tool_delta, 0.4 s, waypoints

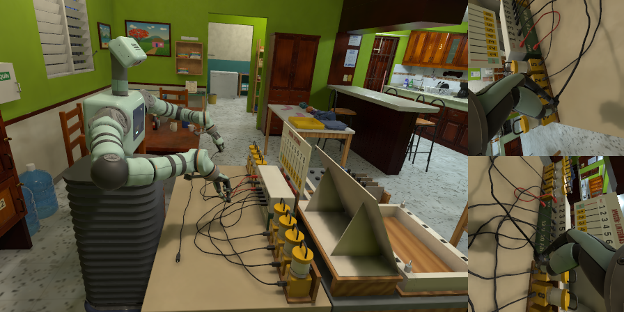R 5 514 860, 34 91 -24, 55 1 83, 3, tips 13 28 104, 13 49 105, 5 38 53. L -42 524 1400, 22 85 48, -69 -21 69, 2, tips 14 -28 104, 14 -49 105, 6 -37 53. Base. Camera 676, 2 37 93, 100 -6 0

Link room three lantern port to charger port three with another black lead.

R526639488479499458498t501509497i501492497m500499501 L447484560514492546498t501489497i501510497m500500500 B500500500
